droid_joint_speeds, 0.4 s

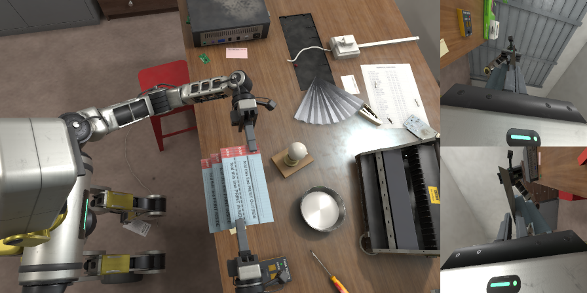R joints 51 23 -22 85 -61 76 36, 491 -44 271, -9 100 0, 0 0 -100, 10. L joints 54 35 -21 73 -53 79 28, 541 156 271, 8 -100 0, 0 0 100, 0. Torso joints 276. Camera 433 -118 1001, 3 36 -93, 100 -5 1

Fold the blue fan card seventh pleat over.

[0.00, 0.00, 0.00, 0.00, 0.00, 0.00, 0.00, 1.00, 0.00, 0.00, 0.00, 0.00, 0.00, 0.00, 0.00, 1.00, 0.000]
